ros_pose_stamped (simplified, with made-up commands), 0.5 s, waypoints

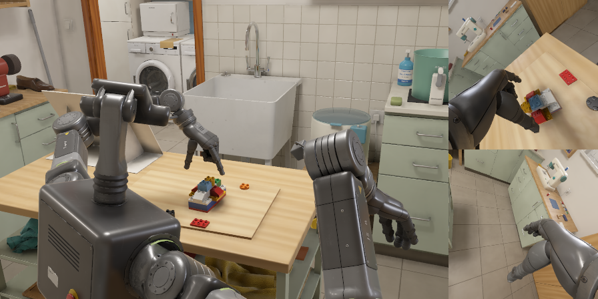R 330 -406 232, 0 0 -100, 98 -20 0, 96, tips 15 -12 123, 21 106 124, 4 106 125, -13 107 122, -28 104 102. L 482 247 126, 0 1 -100, -42 91 0, 71, tips 15 12 123, 15 -105 124, 6 -43 74, -10 -40 66, -22 -39 59. Base. Camera -296 -776 687, 60 71 -36, 76 -65 -3
right_pose: {position: {x: 0.3298, y: -0.4058, z: 0.2323}, orientation: {x: -0.774, y: -0.634, z: -0.001, w: 0.001}}
right_gripper: {position: 0.0960}
right_thumb: {thumb_x: 0.0150, thumb_y: -0.0120, thumb_z: 0.1231}
right_index: {index_x: 0.0211, index_y: 0.1057, index_z: 0.1242}
right_middle: {middle_x: 0.0040, middle_y: 0.1063, middle_z: 0.1253}
right_ring: {ring_x: -0.0125, ring_y: 0.1067, ring_z: 0.1216}
right_little: {little_x: -0.0281, little_y: 0.1044, little_z: 0.1022}
left_pose: {position: {x: 0.4824, y: 0.2467, z: 0.1261}, orientation: {x: -0.214, y: 0.977, z: 0.002, w: 0.003}}
left_gripper: {position: 0.0715}
left_thumb: {thumb_x: 0.0153, thumb_y: 0.0122, thumb_z: 0.1230}
left_index: {index_x: 0.0155, index_y: -0.1053, index_z: 0.1237}
left_middle: {middle_x: 0.0064, middle_y: -0.0433, middle_z: 0.0745}
left_ring: {ring_x: -0.0097, ring_y: -0.0400, ring_z: 0.0663}
left_little: {little_x: -0.0217, little_y: -0.0389, little_z: 0.0591}
base: {forward: 0.0000, left: 0.0000, turn_left: 0.000}

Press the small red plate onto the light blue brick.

right_pose: {position: {x: 0.3300, y: -0.4059, z: 0.2321}, orientation: {x: -0.774, y: -0.634, z: -0.002, w: 0.001}}
left_pose: {position: {x: 0.4663, y: 0.2318, z: 0.1258}, orientation: {x: -0.316, y: 0.949, z: 0.003, w: 0.001}}
left_gripper: {position: 0.0454}
left_thumb: {thumb_x: 0.0154, thumb_y: -0.0038, thumb_z: 0.1245}
left_index: {index_x: 0.0155, index_y: -0.0833, index_z: 0.1154}
left_middle: {middle_x: 0.0057, middle_y: -0.0434, middle_z: 0.0742}
left_ring: {ring_x: -0.0097, ring_y: -0.0401, ring_z: 0.0665}
left_little: {little_x: -0.0215, little_y: -0.0388, little_z: 0.0590}
base: {forward: 0.0000, left: -0.0001, turn_left: 0.000}
